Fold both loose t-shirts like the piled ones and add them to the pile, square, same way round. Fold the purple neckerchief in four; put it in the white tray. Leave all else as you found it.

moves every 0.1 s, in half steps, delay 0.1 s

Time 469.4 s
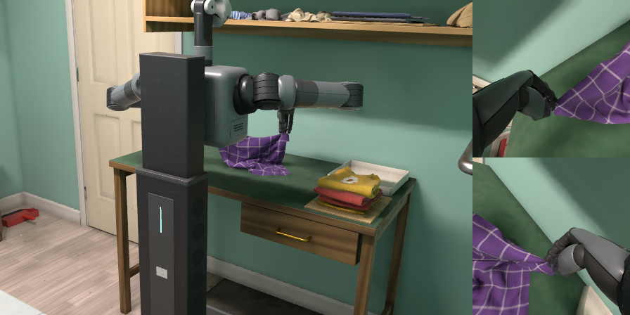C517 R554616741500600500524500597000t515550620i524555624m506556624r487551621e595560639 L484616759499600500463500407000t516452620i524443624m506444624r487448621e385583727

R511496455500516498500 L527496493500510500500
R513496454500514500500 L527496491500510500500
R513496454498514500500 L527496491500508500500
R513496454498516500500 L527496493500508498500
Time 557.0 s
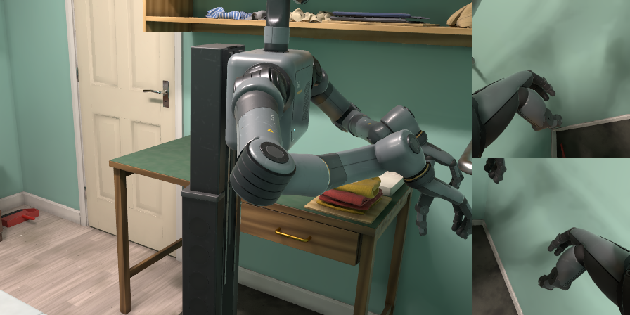C517 R615610491508600500600492498059t517509624i527584625m506585625r484584621e508562443 L643610555512599496405513528044t517483623i526423625m506423625r485422621e597579654

B500500518
L495498503500498498500 B499500536
R505500503 L503500504 B500500553
B500500563
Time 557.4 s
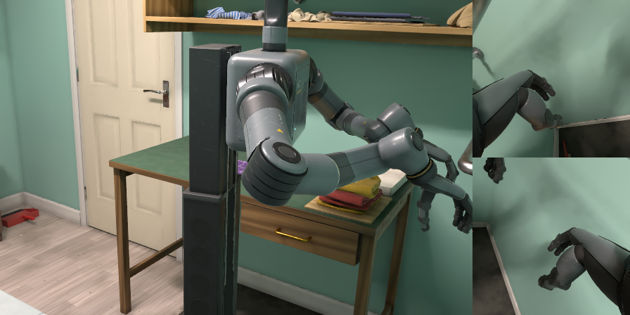C517 R619609498509600501600491504059t517509624i527584625m506585625r484584621e515562442 L642609564513599497403514521044t517483623i526423625m506423625r485422621e594580657

L503502504 B500500568
L498500502 B500500567
R496498501 B500500562
B500500551
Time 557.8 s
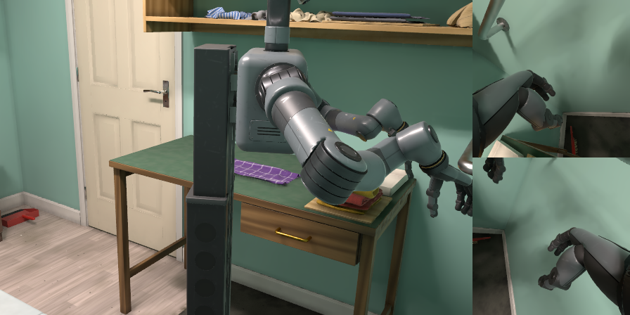C517 R632609521508600502597491524059t517509624i527584625m506585625r484584621e540562445 L641609591514599500401514502044t517483623i526423625m506423625r485422621e575580671

B500500536
R501500496 L502500498 B500500518
B500500505
L499498494 B500500500
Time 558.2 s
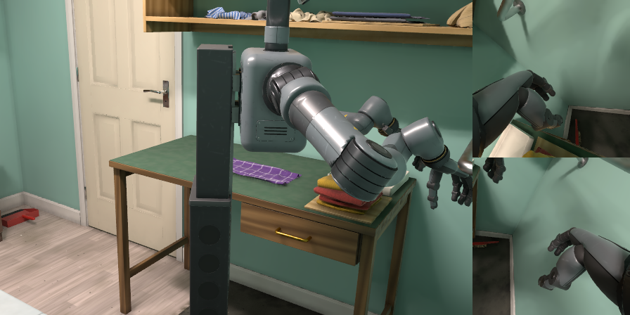C517 R636609532508600503594492533059t517509624i527584625m506585625r484584621e554562449 L639609603514599501401514492044t517483623i526423625m506423625r485422621e563580678

B500500501
R500500500 B500500504
B500500507
B500500509
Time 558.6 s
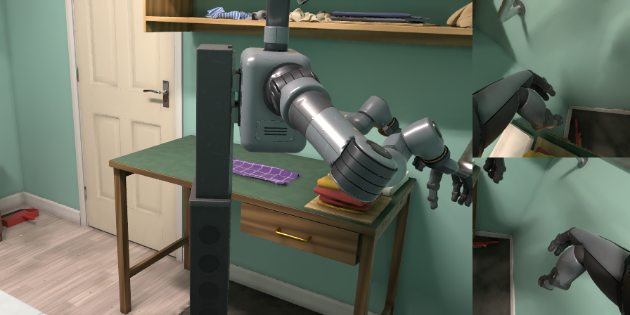C517 R636609532508600503594491533059t517509624i527584625m506585625r484584621e555562449 L639609603514599501401514492044t517483623i526423625m506423625r485422621e563580678

B500500510
B500500511
L500500500 B500500513
B500500513
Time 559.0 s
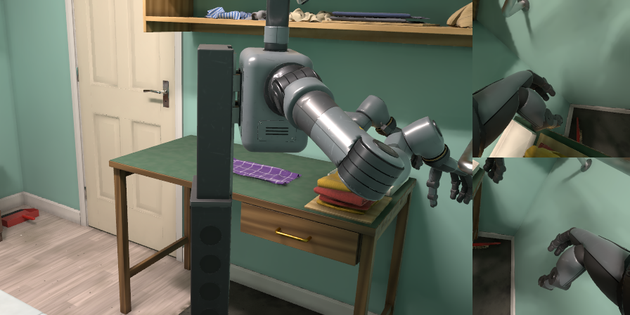C517 R637609536508600503593491536059t517509624i527584625m506585625r484584621e558562451 L638609606514599502402514489044t517483623i526423625m506423625r485422621e560580679

B500500514
B500500515
B500500516
B500500516
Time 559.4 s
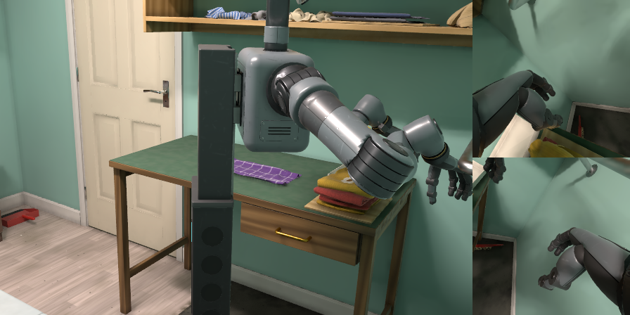C517 R638609542508600503591491540059t517509624i527584625m506585625r484584621e563562453 L636609612513599502402514485044t517483623i526423625m506423625r485422621e555580681

B500500517
B500500518
B500500518
B500500517
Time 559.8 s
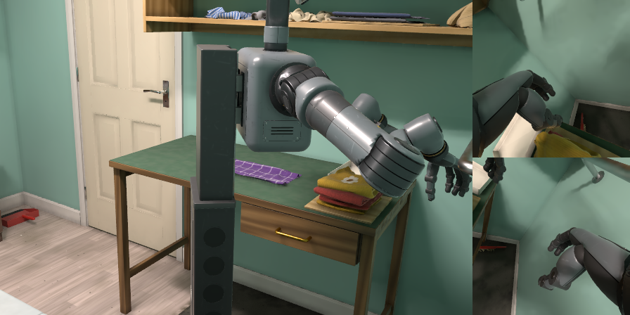C517 R640609548508600504589491545059t517509624i527584625m506585625r484584621e569562455 L634609618513599503403514480044t517483623i526423625m506423625r485422621e549580683

B500500517
B500500518
B500500518
B500500518
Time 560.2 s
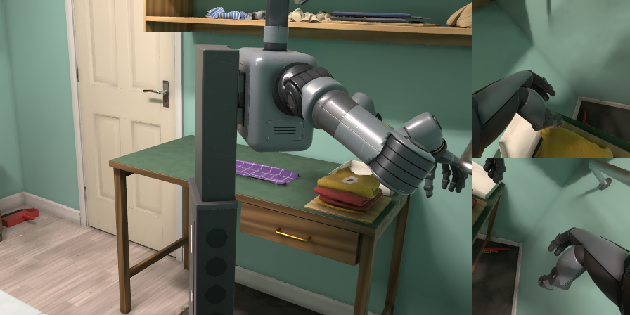C517 R641609555508600504586491549059t517509624i527584625m506585625r484584621e575562458 L631609625513599504404514474044t517483623i526423625m506423625r485422621e543580685

B500500517
B500500516
B500500515
B500500514
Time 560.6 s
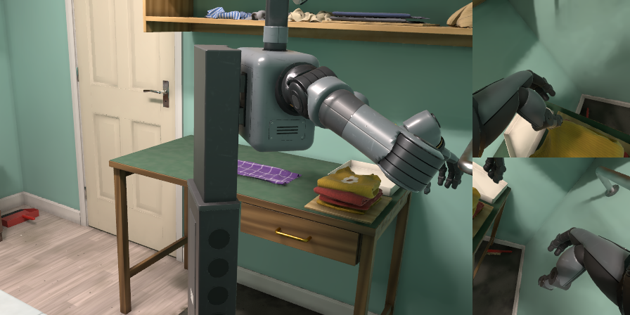C517 R641609561507600505584491554059t517509624i527584625m506585625r484584621e580562462 L628609631513599504406514470044t517483623i526423625m506423625r485422621e537580686

B500500513
B500500512
B500500511
B500500510
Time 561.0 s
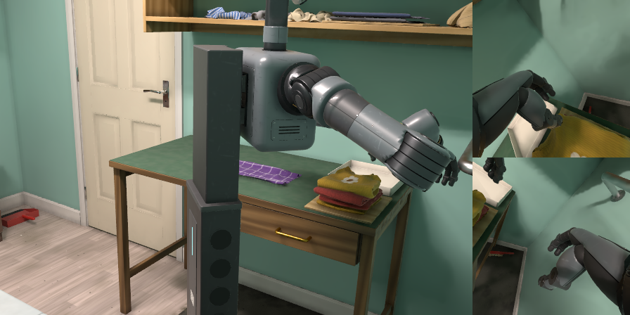C517 R641609566507600505582491557059t517509624i527584625m506585625r484584621e585562464 L626609635513599505407514466044t517483623i526423625m506423625r485422621e533580687

B500500509
B500500508
B500500506
B500500504
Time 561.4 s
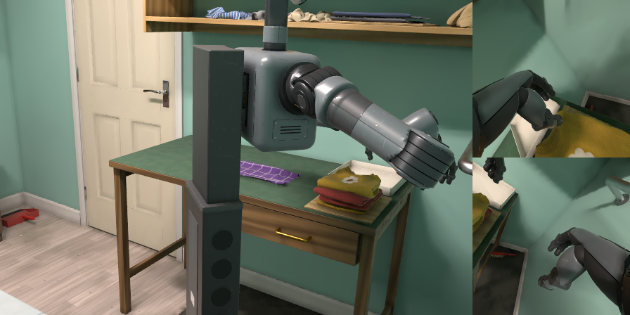C517 R642609569507600505580491559059t517509624i527584625m506585625r484584621e588562467 L624609638513599505408514464044t517483623i526423625m506423625r485422621e530580688

hold
hold
hold
hold
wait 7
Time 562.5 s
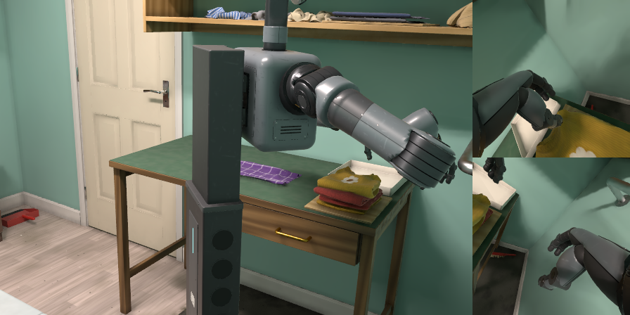C517 R642609570507600505580491559059t517509624i527584625m506585625r484584621e588562467 L624609638513599505408514463044t517483623i526423625m506423625r485422621e529580688

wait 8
Re489530504
Re476560513
Re469576518
Re466578525
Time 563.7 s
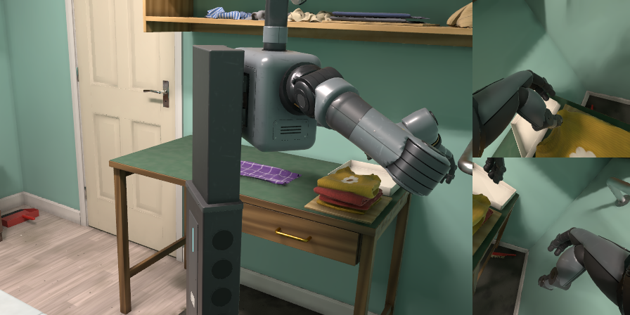C517 R642609570507600505580491559059t517509624i527584625m506585625r484584621e586568468 L624609638513599505408514463044t517483623i526423625m506423625r485422621e529580688

Re464578532
Re461576538
R502500498e460574547
Re460572553
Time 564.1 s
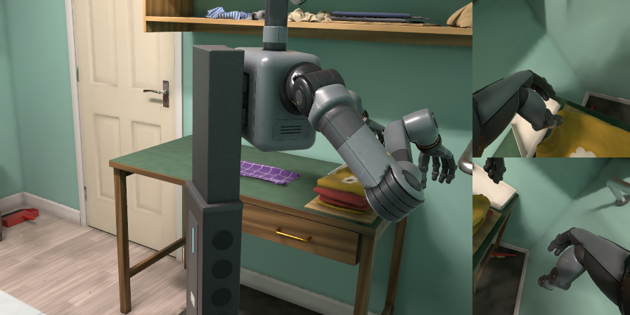C517 R641609570507600506580491560059t517509624i527584625m506585625r484584621e578584475 L624609638513599505408514463044t517483623i526423625m506423625r485422621e529580688

Re460564557
Re473542540
hold
R500500500
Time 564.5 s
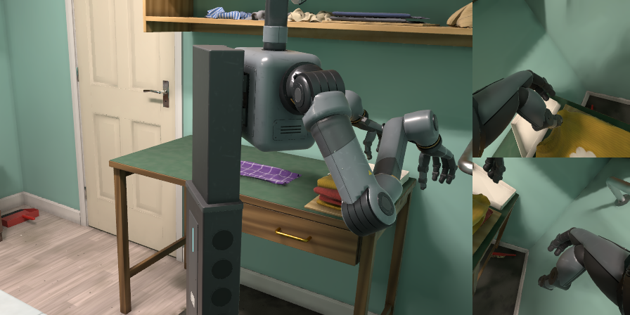C517 R642609570507600506580491560059t517509624i527584625m506585625r484584621e570597485 L624609638513599505408514463044t517483623i526423625m506423625r485422621e529580688

hold
hold
R500500500
B500500504
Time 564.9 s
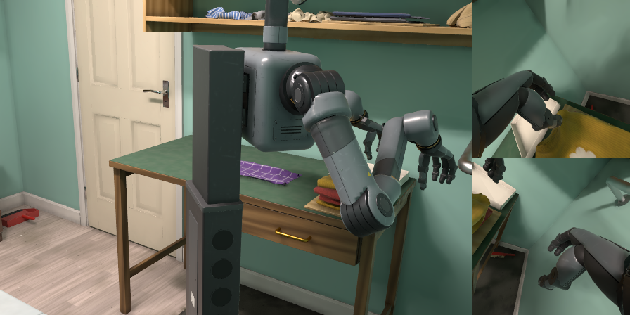C517 R642609570507600505580491560059t517509624i527584625m506585625r484584621e570597485 L624609638513599505408514463044t517483623i526423625m506423625r485422621e529580688

B500500511
B500500520
B500500529
R498500502 L498500502 B500500536
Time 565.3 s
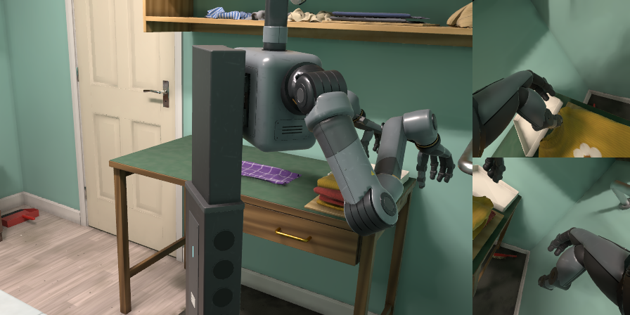C517 R642609575507600506578491563059t517509624i527584625m506585625r484584621e573597487 L621609642512599506409514460044t517483623i526423625m506423625r485422621e526580688

B500500543
L498500502 B500500550
R500498502 B500500556
B500500561
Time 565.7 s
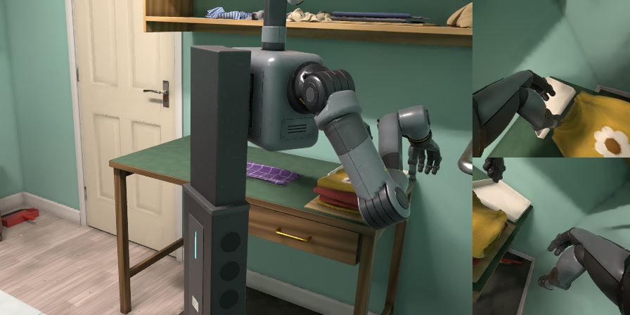C517 R640609592506600507568491572059t517509624i527584625m506585625r484584621e582597495 L610609657512599507416514448044t517483623i526423625m506423625r485422621e511580689

B500500566
R498500500 B500500572
R498500500 L498500500 B500500576
B500500580
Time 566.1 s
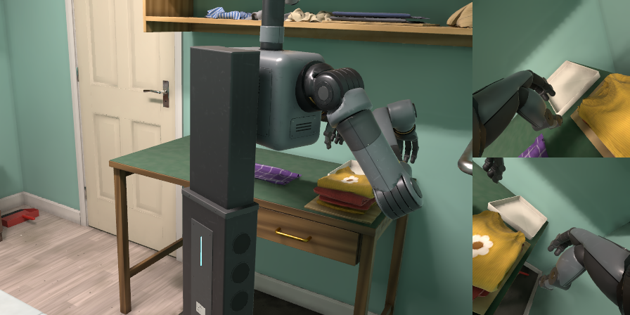C517 R633609618504600508553491585059t517509624i527584625m506585625r484584621e596597510 L591609674510599509428514432044t517483623i526423625m506423625r485422621e488580686

B500500582
B500500584
B500500585
B500500586
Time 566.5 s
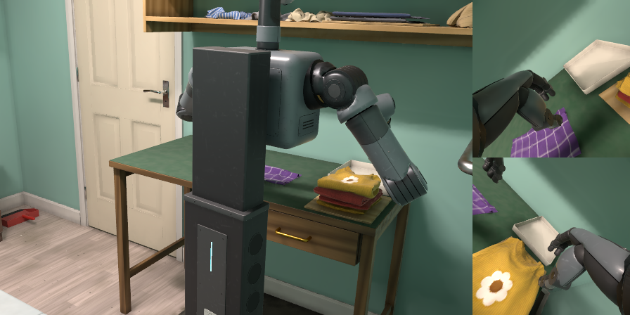C517 R618609645503600508531491595059t517509624i527584625m506585625r484584621e608597532 L563609690507599511446514417044t517483623i526423625m506423625r485422621e461580677

B500500585
B500500583
B500500581
B500500578
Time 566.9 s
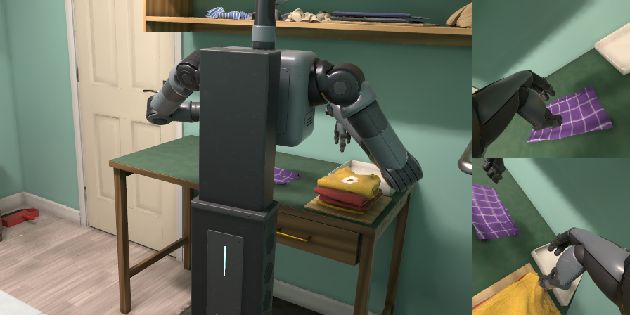C517 R596609669500600509506491599059t517509624i527584625m506585625r484584621e614597557 L532609699504599513469514406044t517483623i526423625m506423625r485422621e435580661

B500500575
B500500571
B500500566
B500500560
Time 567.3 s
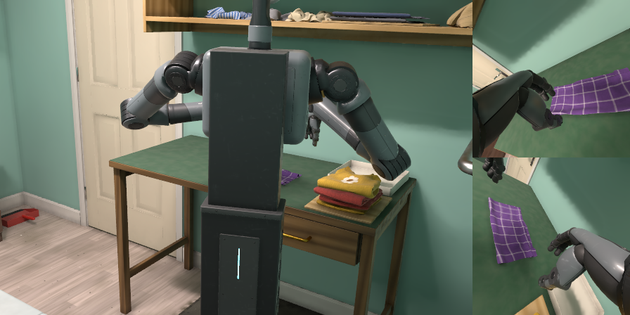C517 R572609685499600509484491598059t517509624i527584625m506585625r484584621e615597580 L503609700501599514490514401044t517483623i526423625m506423625r485422621e417580641

B500500553
R502500500 B500500546
L502498500 B500500540
B500500533
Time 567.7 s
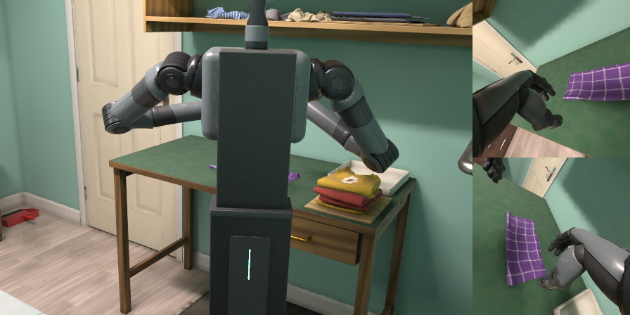C517 R554609693497600508469491595059t517509624i527584625m506585625r484584621e612597597 L483609697499599514505514401044t517483623i526423625m506423625r485422621e407580625

R502500500 B500500525
L502500500 B500500516
R504500499 L504500501 B500500508
hold
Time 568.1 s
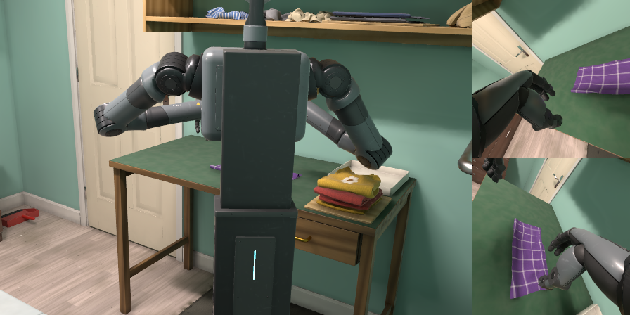C517 R545609695497600508463491592059t517509624i527584625m506585625r484584621e610597604 L475609695498599514512514402044t517483623i526423625m506423625r485422621e403580616

hold
hold
hold
R493516524500490500500 L513510504498498500500
R485534548498480498500 L528520509498494498500
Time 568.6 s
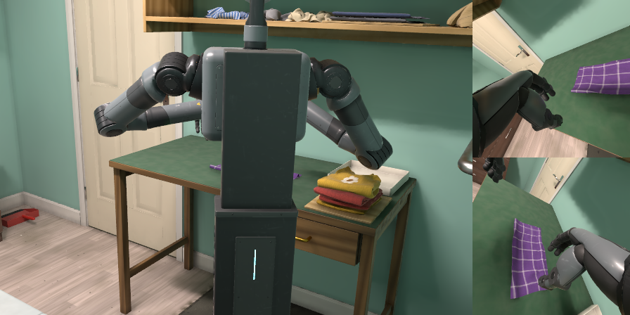C517 R546609695497600508463491592059t517509624i527584625m506585625r484584621e610597604 L475609695498599514512514402044t517483623i526423625m506423625r485422621e403580616

R481542559498476498500 L535524511496494499500
R481544559498478498500 L535524513496494499500
R481542557498478498500 L533522510496494499500
R480540555500476500500 L532522508498494498500
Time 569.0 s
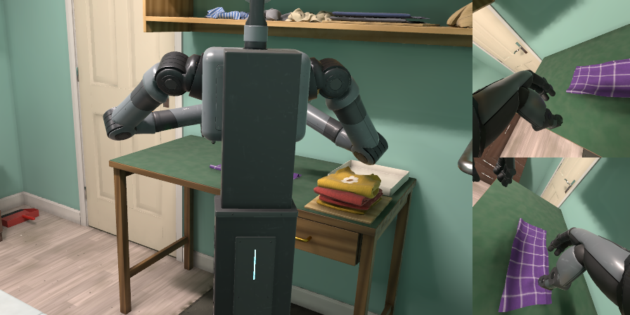C517 R542618706497600506449493586059t517509624i527584625m506585625r484584621e608596614 L482614697498599511516511402044t517483623i526423625m506423625r485422621e410584621

R480540555500476500500 L533522510498494500500
R481540557500476498500 L535524509496494501500
R479542557498476498500 L533522512496494499500
R480542555498476500500 L531522510496494499500
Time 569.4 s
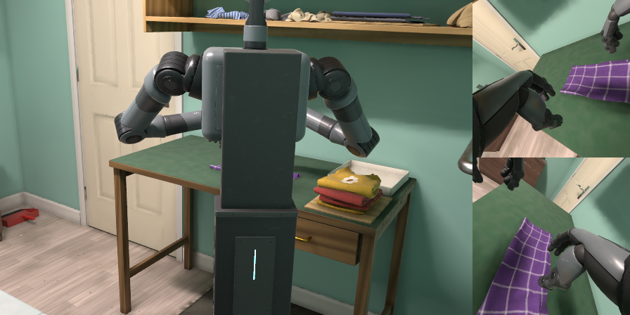C517 R538627718497600504434495575059t517509624i527584625m506585625r484585621e604593625 L489619699498600508521508403044t517483623i526423625m506423625r485422621e418588626

R482540551500478500500 L530524508498494498500e530506518
R485538546500478498500 L532524508498494498500
R487540535500484498500 L532526508498494498500
R489540527500490500500 L530528508498494498500
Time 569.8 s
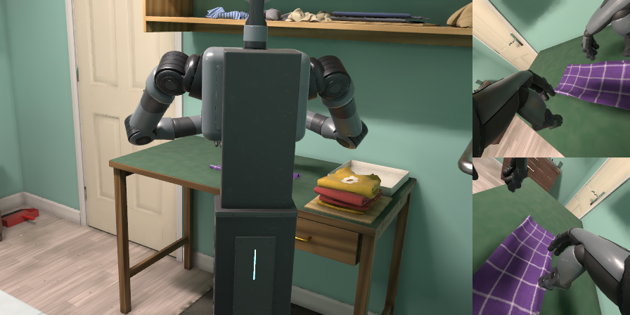C517 R534636729497600502422497563059t517509624i527584625m506585625r484585621e597589636 L496624701499600505526506403044t517483623i526423625m506423625r485422621e425590629

R491540518500492500500 L528528507500494500500
R493538516500492500500 L527528505500494500500
R493540514500492500500 L527530505498494498500
R495536513500494500500 L524528505498494498500
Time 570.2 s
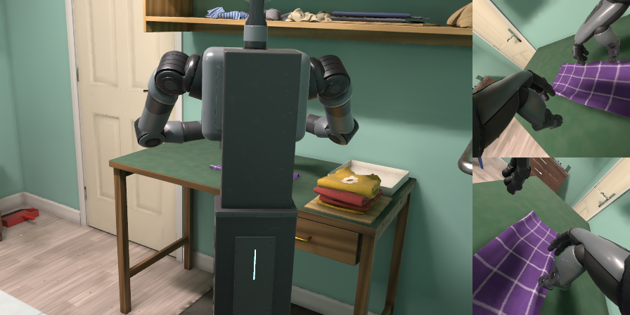C517 R532645734498600501418497557059t517509624i527584625m506585625r484585621e591588641 L502630703498600504530504405044t517483623i526423625m506423625r485422621e432592631

R495522507 L515518503
hold
R500500498
hold
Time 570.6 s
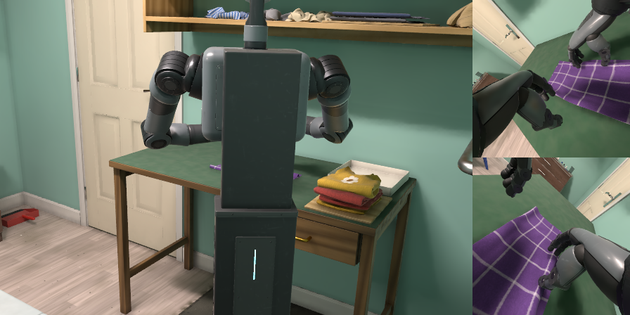C517 R531650736497600501416497555059t517509624i527584625m506585625r484585621e588587643 L505634704499600503533503406044t517483623i526423625m506423625r485422621e436593632

hold
hold
R500500502 L498502500
R498500502 L498502500
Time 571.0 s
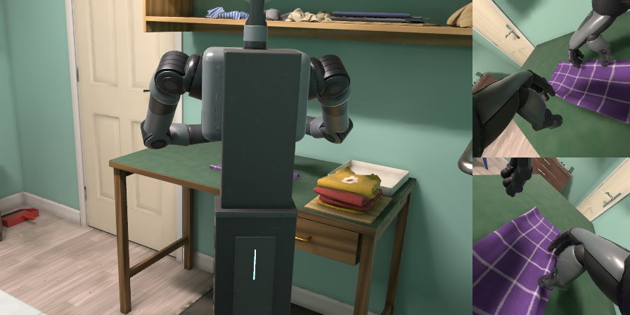C517 R531650735498600501416497555059t517509624i527584625m506585625r484585621e588587643 L505634703499600503532503405044t517483623i526423625m506423625r485422621e436593632

hold
hold
hold
R502508498
R503518495 L500500500
